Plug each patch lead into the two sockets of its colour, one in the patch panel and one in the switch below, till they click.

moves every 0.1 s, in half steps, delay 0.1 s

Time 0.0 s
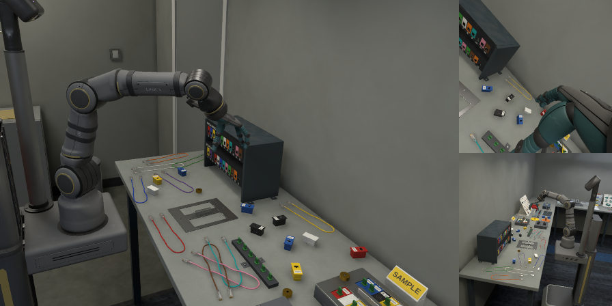C521 R505590498500600500588500547081t513490603i518589604m503590605e407556494

hold
Rm500499500
Ri498500500m500484499
Ri496500500m500463488
Ri496500500m501452468
Ri497500500m502463463
Rm502482471
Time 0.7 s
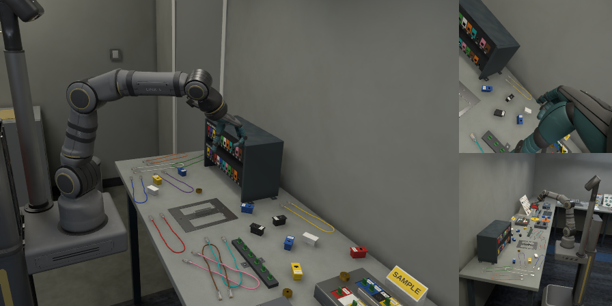C521 R505590498500600500588500547063t513490603i514589604m504541579e407556494

Rm501495487
Rm500498494
Rm500500496
R500494500
R500480500e500482500
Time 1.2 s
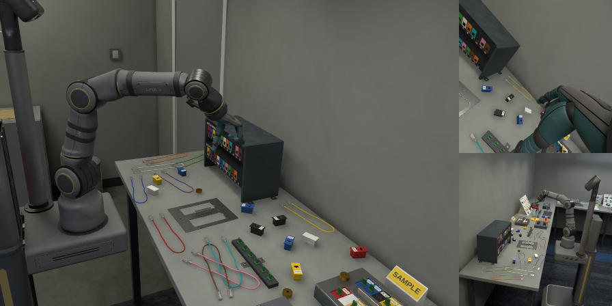C521 R505590498500600500588500547061t513489603i513589604m505536563e407556494

R502462501e500464500
R503452499e500448500
R503454499e500448500
R501466498e500462500
R500482500
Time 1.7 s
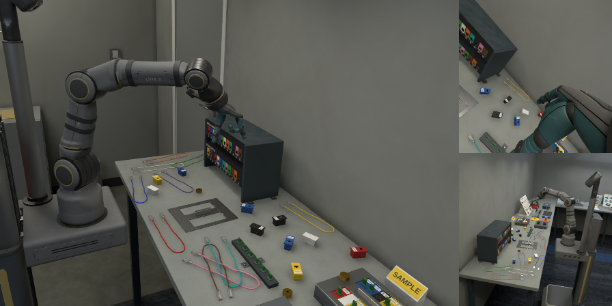C521 R505582498500600500588500548061t513489603i513589604m505537563e407548494

hold
hold
hold
R503500502502502501500
R507502505507506500500
R514508512520514499500
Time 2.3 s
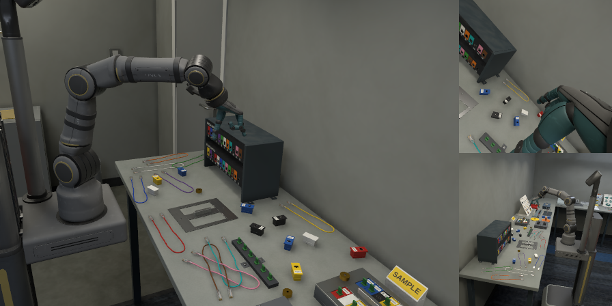C521 R505581499500600501588500547061t513489603i513589604m505537563e407547494

R522512517534524497500
R533516523550538498500
R543518522566552499500
R553520515584568502500
R559522495597584504500
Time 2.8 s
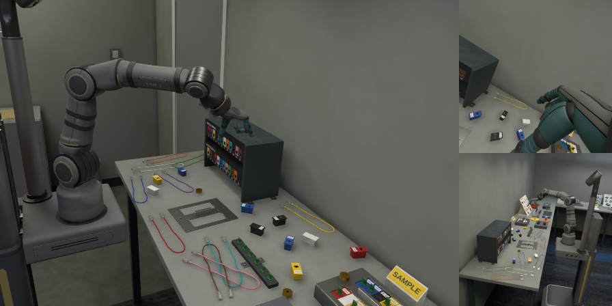C521 R511584503504595530596488524061t513489603i513589604m505537563e407547494

R564526466609602507500
R562536431619618511500e499500504
R550554391625632516500e501500506
R532586372632646523500e502500508
R508624396631650532500e505500511
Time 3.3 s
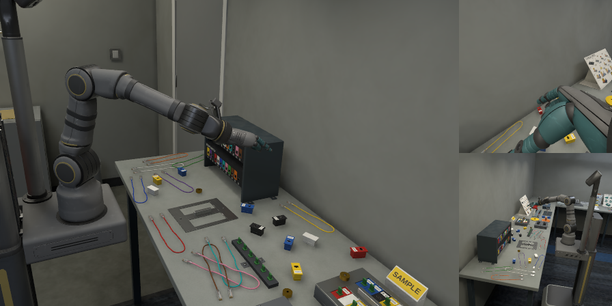C521 R525591491550545574577515438061t513489603i513589604m505537563e408547494

R500626478589622529500e508500520
R499602572531578526500e507502532
R491572640483540525500e507502539
R469560668460516531500e503502541
R445552668453506536500e499502540
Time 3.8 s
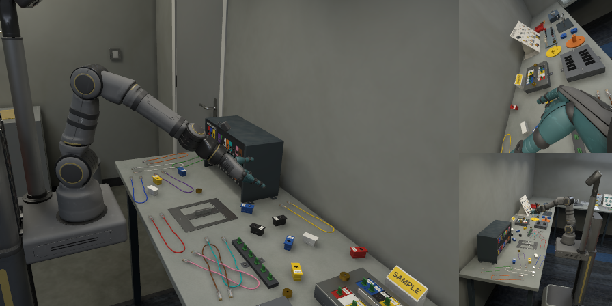C521 R525610501580539546528544415061t513489603i513589604m505537563e409547500

R430536665445492535500e496502538
R426514665437474535500e493502534
R427496656435462531500e491500530
R428486637439458529500
R434486610450464524500
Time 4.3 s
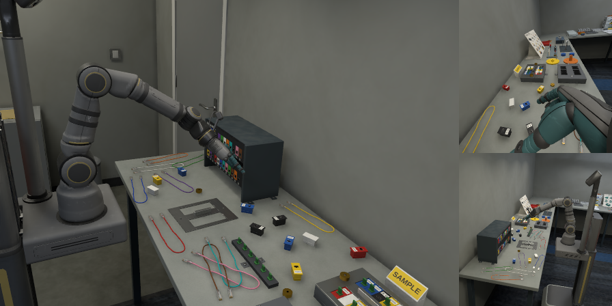C521 R510614533561572533536513408061t513489603i513589604m505537563e407547506

R446490579463472518500
R464494548477482513500
R481496524488490506500
R494498508
hold
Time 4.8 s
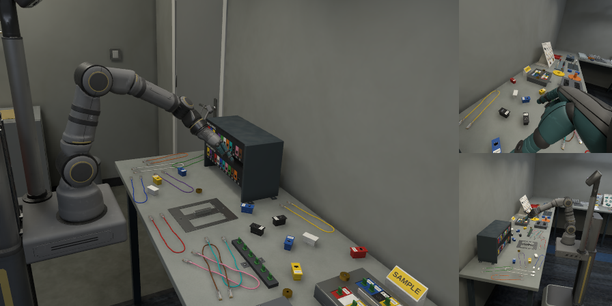C521 R502613544551582527547500412061t513489603i513589604m505537563e407547508

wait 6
Rt500505501i500495501
Rt500509500i499490499
Rt500512495i500488494
Rt500513489i500487487
Rt500512487i500489488
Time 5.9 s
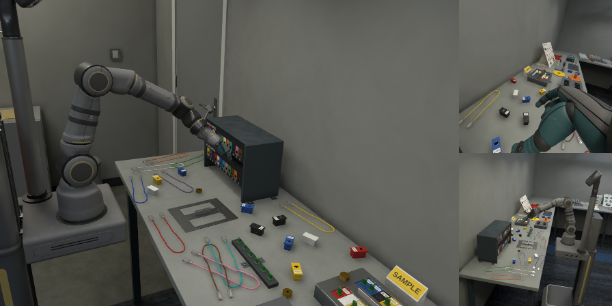C521 R502613544551582527547500412044t513500602i513576602m505537563e407547508

Rt500511490i500490492
Rt501511495i501490497
Rt501510498i501490499
Rt501505499i501495500
Rt500502500i501495501
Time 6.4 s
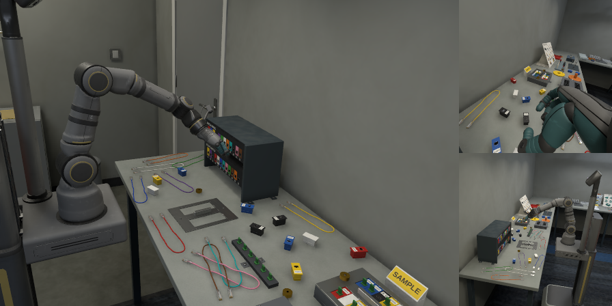C521 R502613544551582527547500412019t514517591i514560591m505537563e407547508

Ri500497500
Ri500498500
Rt500503500
Rt500501500i500499500
Rt500505498i501495498m500500499
Rt500502500i500499500m500500499
Rt500504499i500497499
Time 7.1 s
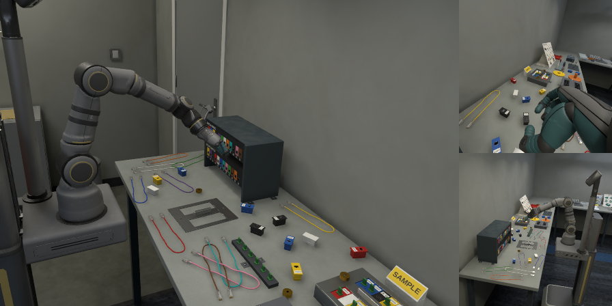C521 R502613544551582527547500412012t514521590i515555591m505537562e407547508

Rt500501501i499503501m500500501
Rm500500501
hold
Ri500501500
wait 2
B499505500
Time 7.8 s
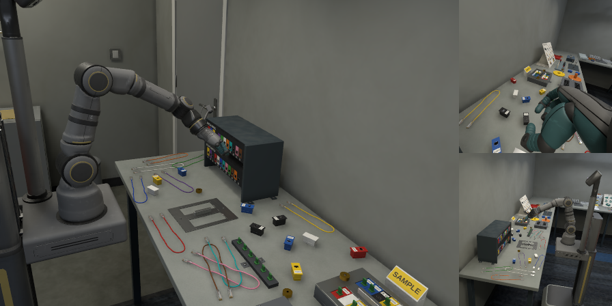C521 R502613544551582527547500412012t514523591i514557591m505537563e407547508

B496514499
B493525498
R498498503 B491536498
B489545498
B487552497
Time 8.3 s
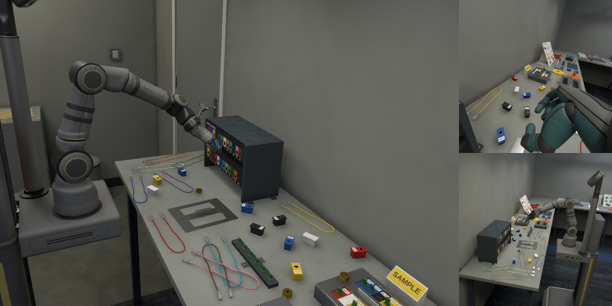C521 R493613553551582527547500412012t514523591i514557591m505537563e397547519

B485558497
B483563497
B482566496
B483568496
B483568496
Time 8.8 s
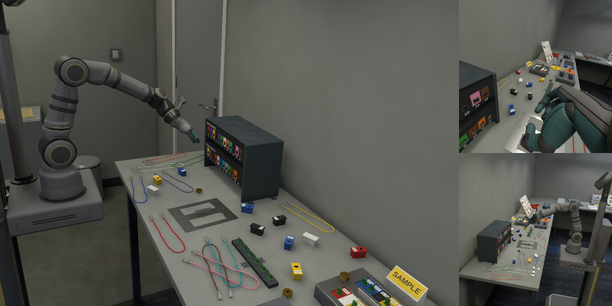C521 R470613577551582526546500411012t514523591i514557591m505537563e374547544

B483566497
B484561497
B486556497
B487549497
B489542497
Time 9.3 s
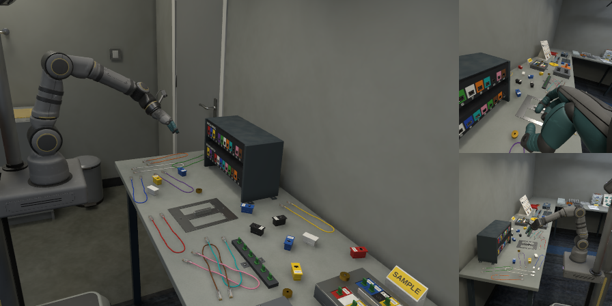C521 R451613598551582526545500411012t514523591i514557591m505537563e356547564

B492532498
B495522499
B497511500
hold
hold
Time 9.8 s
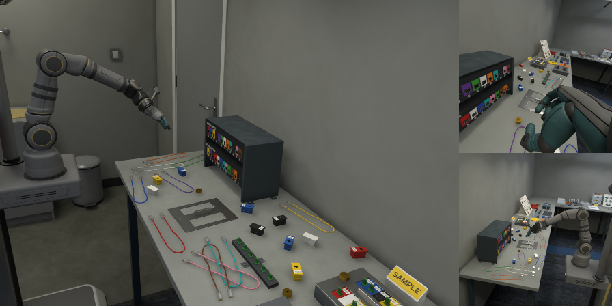C521 R442613607551582525544500410012t514523591i514557591m505537563e346547575

hold
hold
hold
hold
R502504497
R511522484499496502500
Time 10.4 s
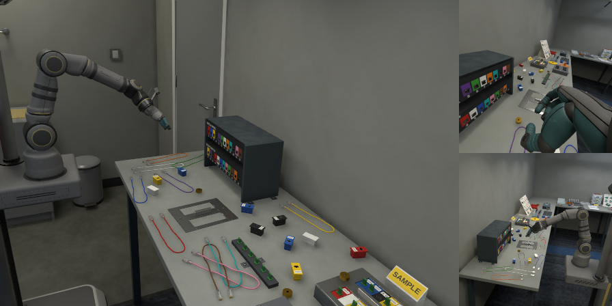C521 R443613607551582526544500410012t514523591i514557591m505537563e346547575

R522546464497492505500
R538576441495488507500
R548598424494484508500
R554616414493482510500
R556622408492480512500
